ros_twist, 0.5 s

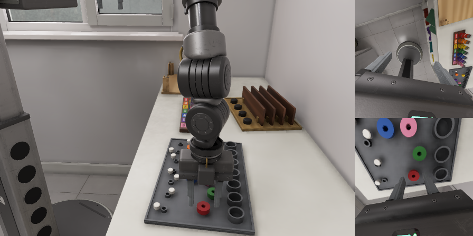R -43 -714 46, 0 0 -100, 46 -89 0, 46. L 458 10 417, 0 0 -100, 0 -100 0, 110. Camera -478 -911 473, 77 47 -42, 52 -85 0

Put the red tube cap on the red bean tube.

right_twist: {linear: {x: 0.001, y: -0.001, z: -0.024}, angular: {x: 0.00, y: 0.00, z: 0.00}}
right_gripper: {position: 0.046}
left_twist: {linear: {x: 0.000, y: 0.000, z: 0.000}, angular: {x: 0.00, y: 0.00, z: 0.00}}
left_gripper: {position: 0.110}
